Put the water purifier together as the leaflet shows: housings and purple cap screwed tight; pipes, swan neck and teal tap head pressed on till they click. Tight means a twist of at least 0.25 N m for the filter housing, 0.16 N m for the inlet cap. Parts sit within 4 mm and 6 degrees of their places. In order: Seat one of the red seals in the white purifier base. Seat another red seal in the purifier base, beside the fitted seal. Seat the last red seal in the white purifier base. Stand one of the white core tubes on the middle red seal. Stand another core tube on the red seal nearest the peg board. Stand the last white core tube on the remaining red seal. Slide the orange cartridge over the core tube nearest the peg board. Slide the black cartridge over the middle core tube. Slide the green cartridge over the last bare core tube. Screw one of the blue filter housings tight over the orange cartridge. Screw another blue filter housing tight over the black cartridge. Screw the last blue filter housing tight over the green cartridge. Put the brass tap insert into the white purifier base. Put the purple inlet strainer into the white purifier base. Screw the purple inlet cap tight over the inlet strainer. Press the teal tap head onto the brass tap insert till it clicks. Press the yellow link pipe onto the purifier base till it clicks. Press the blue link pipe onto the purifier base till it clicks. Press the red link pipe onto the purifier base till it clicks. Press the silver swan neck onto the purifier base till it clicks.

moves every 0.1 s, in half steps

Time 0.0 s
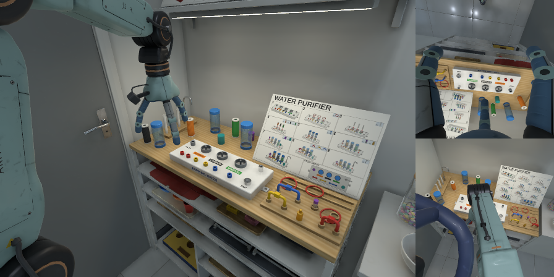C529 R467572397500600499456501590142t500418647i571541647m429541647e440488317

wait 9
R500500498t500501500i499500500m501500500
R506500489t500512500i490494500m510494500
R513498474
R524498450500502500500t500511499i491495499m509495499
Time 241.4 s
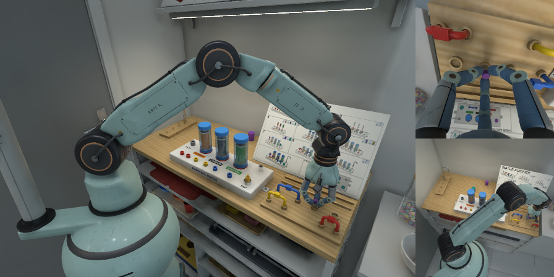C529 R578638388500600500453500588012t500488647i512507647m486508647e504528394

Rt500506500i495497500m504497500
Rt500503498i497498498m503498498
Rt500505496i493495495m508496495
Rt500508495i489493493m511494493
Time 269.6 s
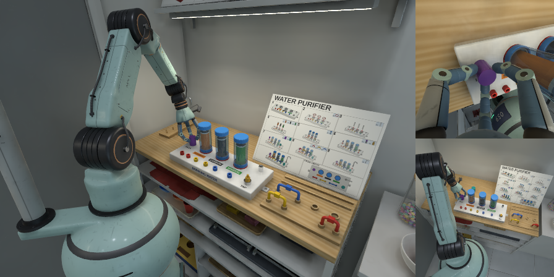C529 R474632491524595478514474404028t500478645i520511647m482511644e440509448

hold
hold
R500500500498496500500t500504499i491497496m504495499
R500500500498492500500t500501500i497499499m501498500
R500502500495480503500t500499500i501501500m499501500
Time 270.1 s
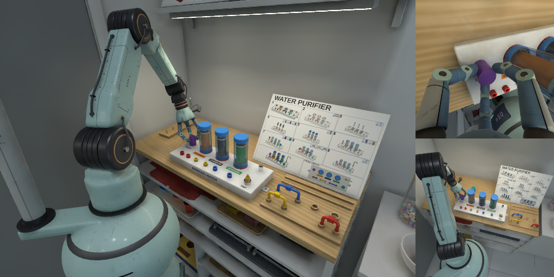C529 R475632491524595478516474405029t500478645i520511647m482511645e440508448

R500502500491464506500t500497500i503501500m498502500
R502500500483434513500t500495500i505502500m496503500
R500500500476408520500
R500500500473398521500
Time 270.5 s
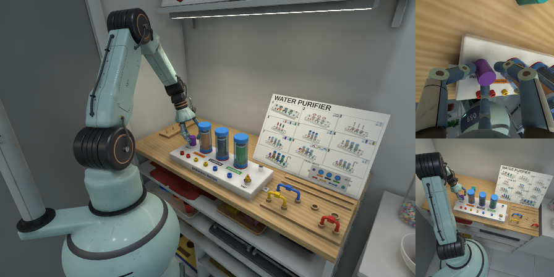C529 R475632491524595478561468428037t500473646i525513647m478513645e440509448

R500500500473398523500t500498500i502502499
R500500500473398523500t500498500m498501501
R500500500473396523500t500498501m497501502
R500500500473396523500t500498501
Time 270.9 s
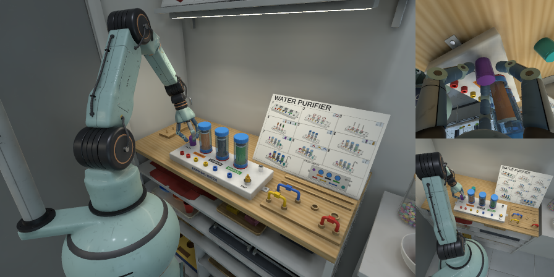C529 R475632491524595478597475499042t500471646i526515646m476514646e440509448

R500500500473394523500m498501501
R500500500473396523500
R500500500473398523500
R500500500473396523500m499500500
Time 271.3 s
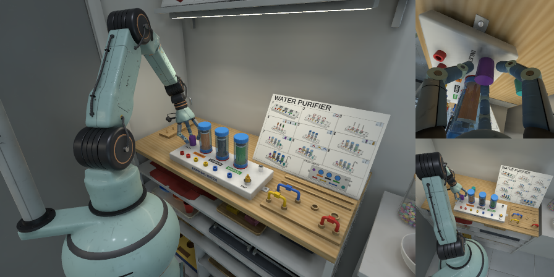C529 R475632491524595478569499572044t500470647i526515646m474515647e440509448

R500500500473396523500
R500500500473394523500
R500500500473396523500
R500500500473394523500
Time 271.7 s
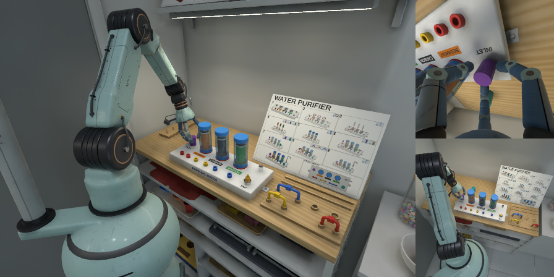C529 R475632491524595478496523597045t500470647i526515646m474515647e440509448

R500500500473394523500
R500500500473396521500
R500500500473396521500
R500500500473396523500
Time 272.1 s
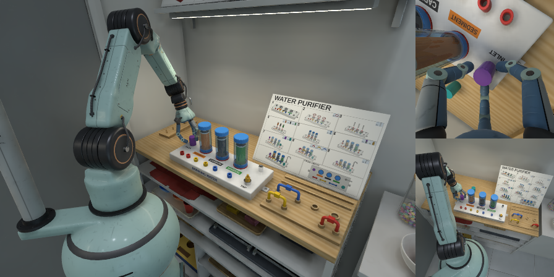C529 R475632491524595479424532557045t500470647i526515646m473515647e440508448

R500500500473396523500
R500500500473396521500
R500500500473396521500
R500500500473396523500
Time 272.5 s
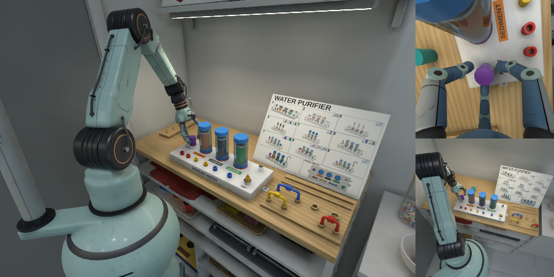C529 R475632491524595479404520479045t500470647i526515646m473515647e440508448

R500500500473396523500
R500500500473396523500
R500500500473400521500
R500500500478414518500
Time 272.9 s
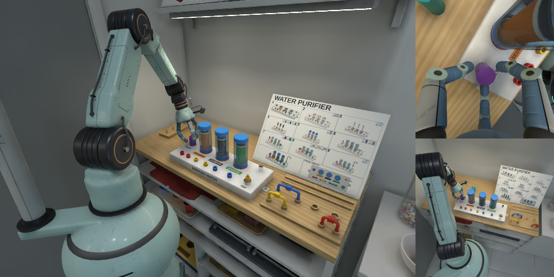C529 R475632491524595478447494416045t500470647i526515646m473515647e440509448

R500500500485438513500
R500500500493468507500
hold
hold
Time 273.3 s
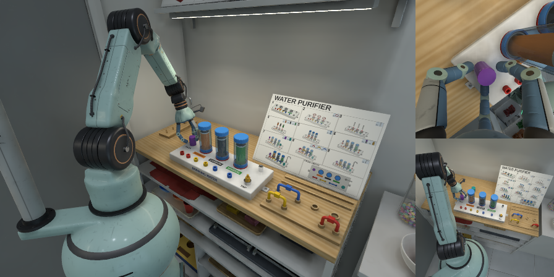C529 R475632491524595478474485405045t500470647i526515646m473515647e440509448

R500500500500502500500t500506500i495497500m505497500
R500500500500504500500t500512500i490494500m511494500
R500500500502508498500
R500500500503512496500t500502499i497498499m504498499
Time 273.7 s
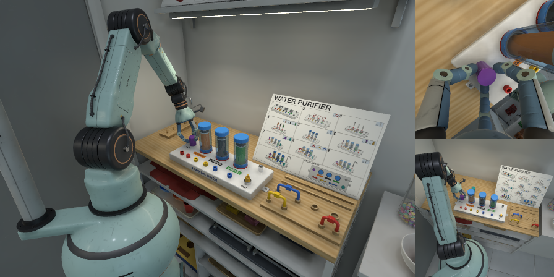C529 R475632491524595478471486405030t500478647i521512647m480511647e440509448

R500500500507528493500t500504497i494496496m506497496
R500502500513550488500t500508496i489494494m509494494
R500500500520574484500
R500498500524592480500i489496496
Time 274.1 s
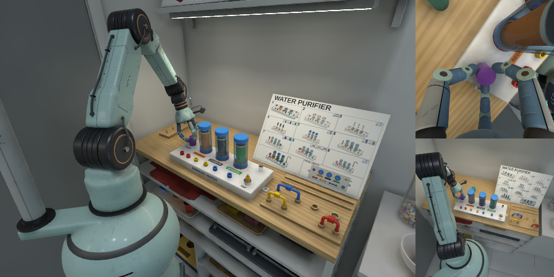C529 R475632491524595478438498422029t500478646i521510646m482512645e440509448

R500498500527598479500t500507497i490498496m506494497
R500500500527602477500t500505498i493500498m504495499
R500500500525602476500
R500500500525602478500t500506497m504494498
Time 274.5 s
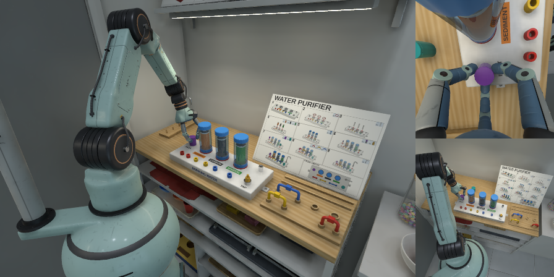C529 R475632491524595478403522488029t500477647i520510645m481512646e440509448

R500500500527602477500
R500500500527602477500t500508497i493498498m506493497
R500500500527604477500t500507497i496499499m504494498
R500500500525602476500t500508497i495498499m505494497
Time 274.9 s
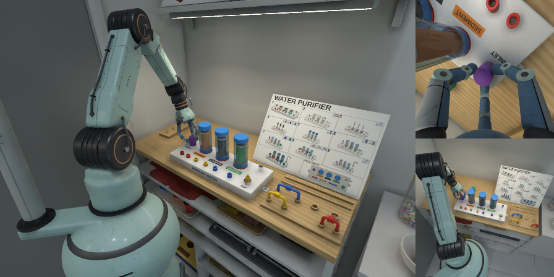C529 R475632491524595478430532563029t500477647i519511645m481511646e440509448

R500500500525602476500m506494497
R500500500527602477500t500509496i494497498m507494496
R500500500527600477500m508494496
R500500500527604477500t500509496i494496498
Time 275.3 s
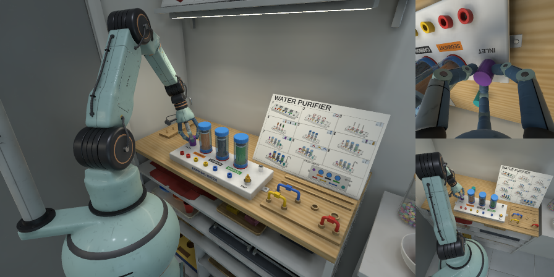C529 R475632491524595478500522597028t500478646i518511645m480510646e440509448

R500500500527604477500
R500502500527604477500m509494495
R500502500527602477500
R500502500525600476500
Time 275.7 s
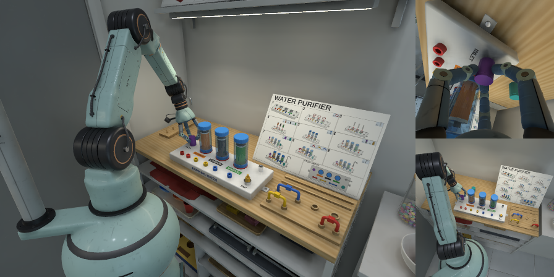C529 R475632491524595478572498570028t500479645i519511645m480511647e440509448

R500502500525602476500
R502500500527602477500t500505499i494497498m507492496
R502500500527602477500t500503500i496498499m506493497
R502502500525602476500t500503499i494497497m507491495
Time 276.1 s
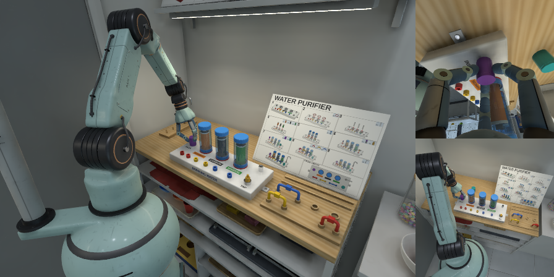C529 R474632491523595478597477507028t500480645i520511646m480512647e440509448

R502502500525602476500t500505499i492496497m509491495
R502502500525600476500t500506498i490496496
R502502500527602475500
R502504500525598476500
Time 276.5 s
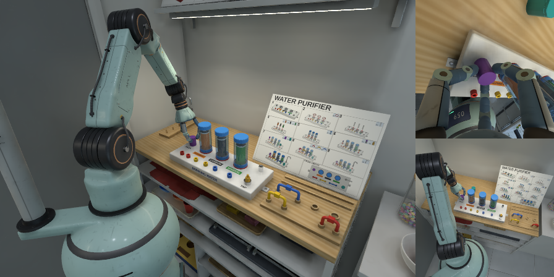C529 R474632491524595479560468426028t500480645i520512646m481511646e440509448

R502504498520582482500
R502502498515562485500
R502502498508536489500
hold
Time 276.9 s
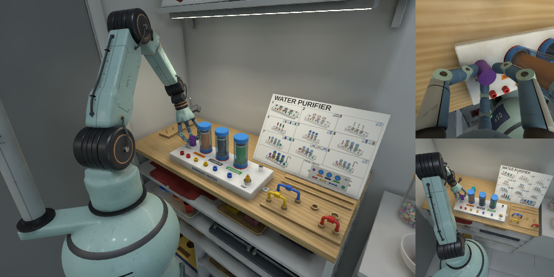C529 R474632491524595478516474405028t500479645i521511647m482510645e440509448

Ri489496495m506493497
hold
R500500500500500500500
hold
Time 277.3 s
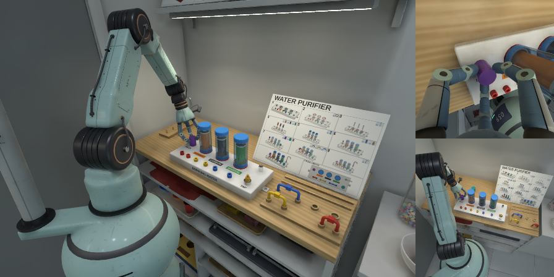C529 R474632491523595478515475404028t500479645i521511647m481510645e440509448

hold
hold
R502502500498498500500t500505498i490496495m505495498
R502502498498492500500t500502499i496498498m502498499
R500502498496480501500t500499500i501500500m499500500
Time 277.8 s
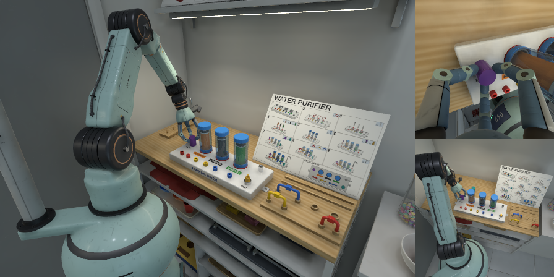C529 R475632491524595478517474405028t500479645i520512647m481510645e440509448

R500502498491462506500t500497500i503501500m498501500
R500502500481432515500t500496500i505502500m497503500
R500502500474406519500t500493501i506503500m495504501
R500500500473396523500t500493501i504503500m494505501
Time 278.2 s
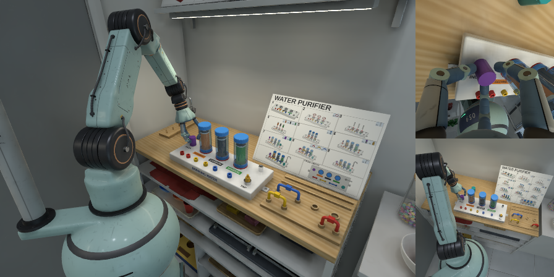C529 R475633491524594478562467429037t500474646i525514647m478512645e440509449

R500500500473392525500t500496501m496503501
R500500500473390523500
R500500500471388523500
R500500500471392523500
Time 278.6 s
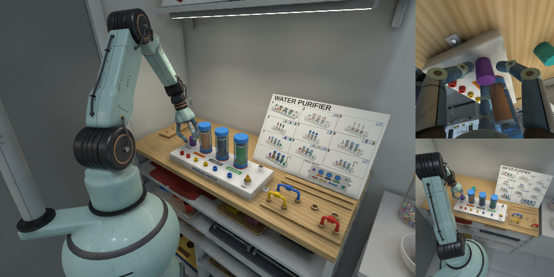C529 R475632491525594478597476506045t500470647i527516647m474515646e440509449

R500500500471392525500
R500500500471390525500
R502500500473396523500
R500500500478412520500
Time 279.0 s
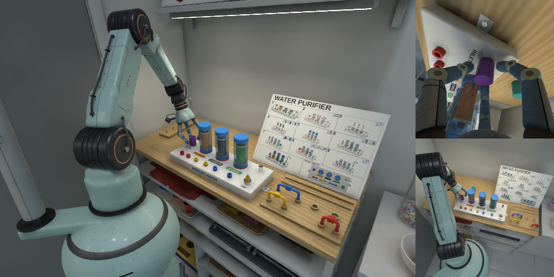C529 R475633491525594478563502578045t500470647i527516647m474515646e440509449

R500500500483438515500
R500500500490466508500
hold
hold
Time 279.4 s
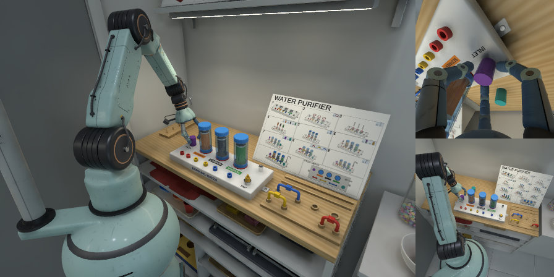C529 R475633491524595478537512592045t500470647i527516647m474515646e440509449

hold
R500500500500502498500t500512500i489494500m509495501
R500500500502504498500
R500500500502508498500t500508500i490494500m510494500
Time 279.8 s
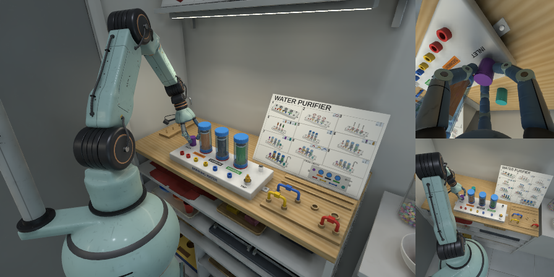C529 R475632491524595478539511591030t500478647i520512648m480512647e440509449

R500500500505512497500t500502499i496498498m504498498
R500502500510528492500t500506497i492495495m506496496
R500502500515548487500t500509495i489494493m509494494
R500500500522568484500t500505497i492496496m505496497
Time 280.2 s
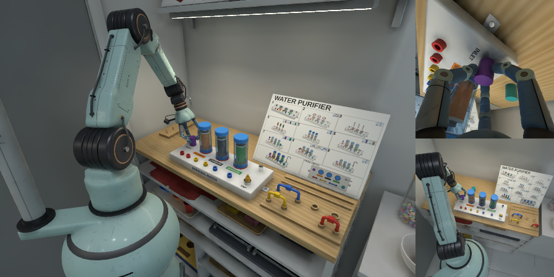C529 R475633491526594480563500578029t500479646i520511646m481512646e439509448

R500498500530584482500i493497497
R500498500533590480500m505495497
R500500500533590480500t500504499
R500500500533590480500
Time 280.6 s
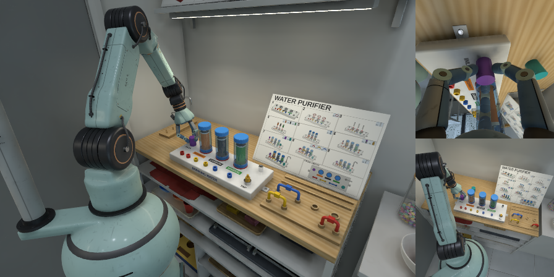C529 R474633491528595484595475518029t500479645i520510646m481513647e439507447

R500500500532588482500
R500502500529576485500t500505499i491498497m505492497
R500502500525560489500t500507498i489499496m506490496
R502500500513534495500i487501495m507490495
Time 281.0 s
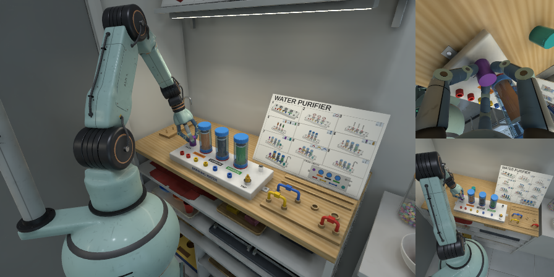C529 R474633491530595488588468465029t500479646i521507646m481513646e438506446

hold
Ri486502495
Ri487502496
R502500498500502498500t500509496i485500494m509488494
R502500498500504498500t500514493i478496490m516484490
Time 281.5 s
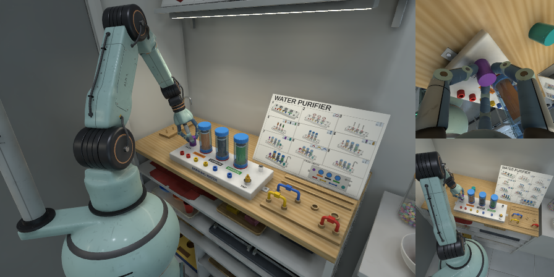C529 R474633491530595488587468463028t500479646i520509646m481512646e438506446

R500500500500506500500t500516493i477495489m517484489
R500498500500508500500
R502498500500508498500
R502498500500512498500
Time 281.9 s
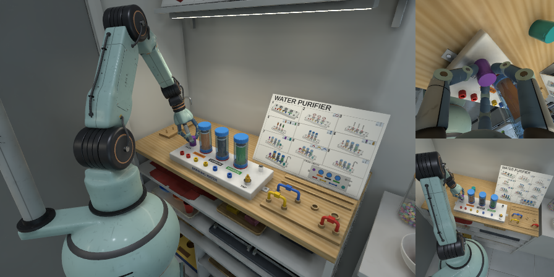C529 R474633491529595487585468459027t500479645i519509646m481512646e438506446

R502498500500514500500
R502500500500516500500
R500498500500520500500i477496489m516483489
R500498500500520498500
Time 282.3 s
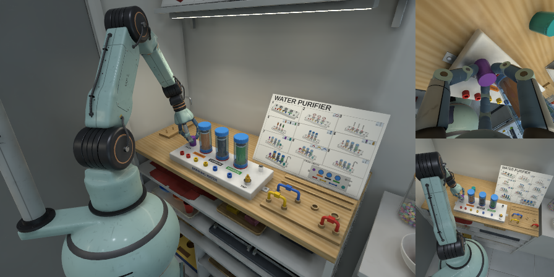C529 R474633491527595483580468449027t500479645i520509646m481512646e439507447

R502500500500520498500
R502498500500522500500
R502498500500524500500
R502498500500524498500i476497489m515482489
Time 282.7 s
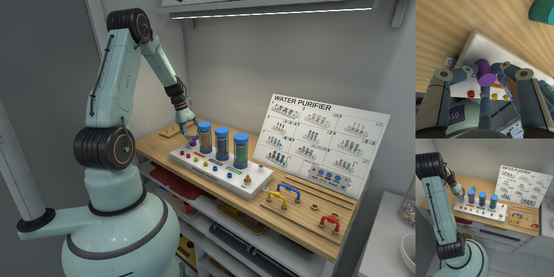C529 R475633491524595479571468438027t500479646i520509646m481512646e440509448

R502500500500524498500
R502500500500518500500
R500500500500496500500i475500489m514479489
hold
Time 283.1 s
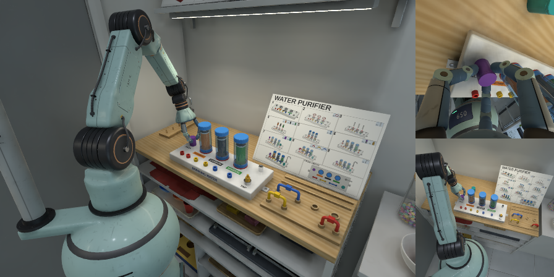C529 R474633491523595478567468433027t500480645i520508646m482514646e440509449

Ri474500489m513478489
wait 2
Rt500510496i481499493m511484493
R500496498t500503499i494500498m503495498
R500486498t500499500i501501500m499501500
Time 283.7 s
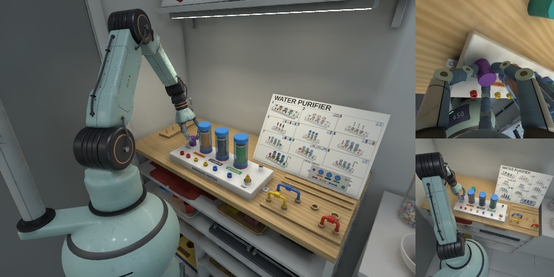C529 R474633491523595478568468434028t500479646i521508646m482513646e440509449

R502472500500500500500t500497500i502502500m497502500
R501458504498490502500t500496500i504503500m495503500
R504454513497478505500t500481500i516511500m483509500
R509470526493456513500t500480500
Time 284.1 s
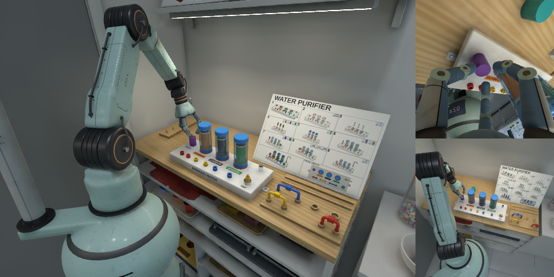C529 R475625492523595479574469440042t500472646i526512646m476516646e439506445

R517486536490434520500t500485500i512509500m487506500
R523498537489422522500m494502500
R528502534489416522500
R529504526492414521500
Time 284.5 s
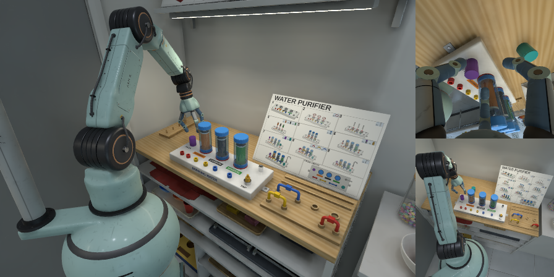C529 R479623500518597483598481492070t500457646i537521646m463522647e443508447

R533504521494412519500i500501500
R536506515494410519500
R536508511496412518500
R539508510497410516500
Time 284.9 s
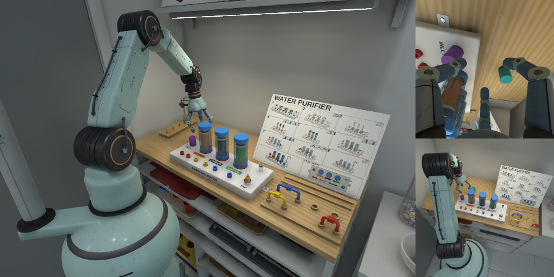C529 R487625504512599489583496556070t500457646i537522646m463522647e448511448

R539508508497410516500
R542508506499412514500
R544510505502414513500
R548512504502414511500
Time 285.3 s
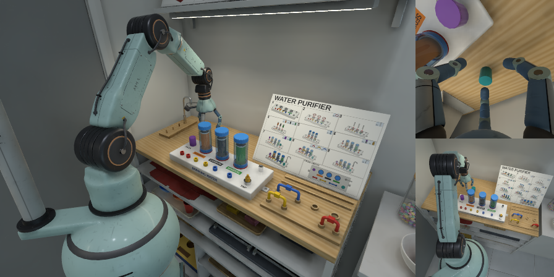C529 R496627505506600494530504595070t500457646i537522646m463522647e454514449

R552512506504418509500
R550512504505432507500
R548510504503446505500
R536508503502464502500
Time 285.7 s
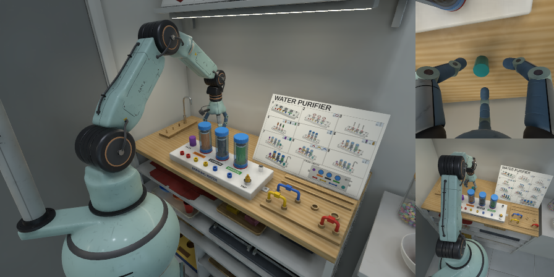C529 R507629507501600499478501598070t500457646i537522646m463522647e462518449

R524506503502482500500
R512504500
R504500501500498500500
hold
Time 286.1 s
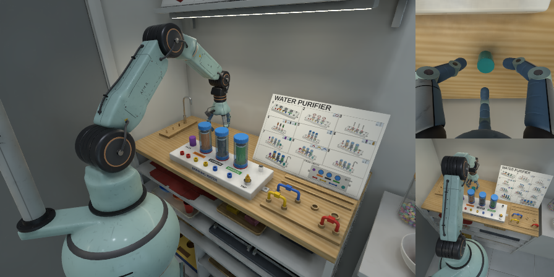C529 R510630507500600500470500595070t500457646i537522646m463522647e464520450

hold
R498508500t500505500i496497500m504497500
R498518500
R498526502t500505500m504497500
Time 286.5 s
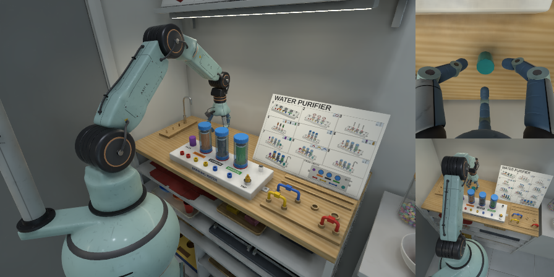C529 R510632507500600500470500595065t500460647i535520646m465520647e464521450

R498528502500498500500t500505500i496498500m505498500
R498528500t500505500i496498500m505498500
R498526500t500505500i496498500m505498500
R500520500t500505500i496498500m504497500
